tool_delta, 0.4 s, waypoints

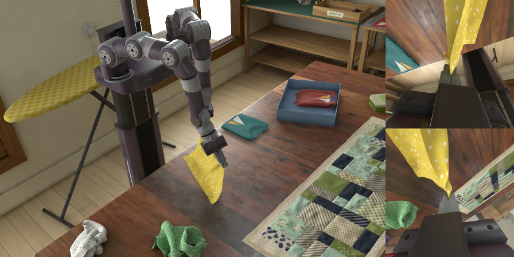R 42 1026 1231, 37 90 -23, 91 -29 31, 3. L -45 1030 1539, -10 95 28, -98 -4 -20, 5. Base. Camera 1214, -5 56 83, 100 9 0

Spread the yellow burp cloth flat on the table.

R508532529496500501497 L502459518496504501495 B500500500
